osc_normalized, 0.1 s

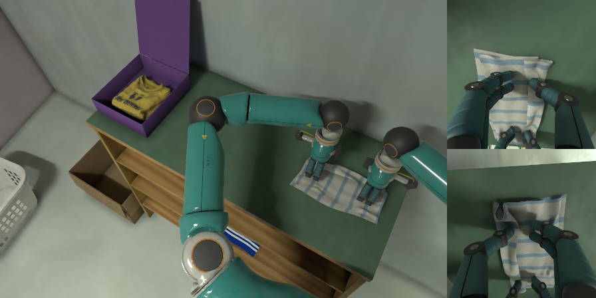R 531 26 868, -2 1 -100, -100 -8 2, 23, tips 0 -20 145, 12 20 147, -12 20 147. L 515 175 868, -3 -2 -100, 100 9 -3, 23, tips 0 21 145, 12 -20 147, -12 -20 146. Base. Camera -26 42 1758, 41 37 -83, 61 -79 -6

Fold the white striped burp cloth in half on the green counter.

[0.000, 0.000, 0.000, 0.000, 0.000, 0.000, 0.56, 0.000, -0.024, 0.005, 0.000, 0.020, 0.000, 0.000, 0.012, 0.000, 0.000, 0.000, 0.000, 0.000, 0.000, 0.000, 0.55, 0.000, 0.022, 0.000, 0.000, -0.016, -0.001, 0.000, -0.016, -0.001, 0.000, 0.000, 0.000]
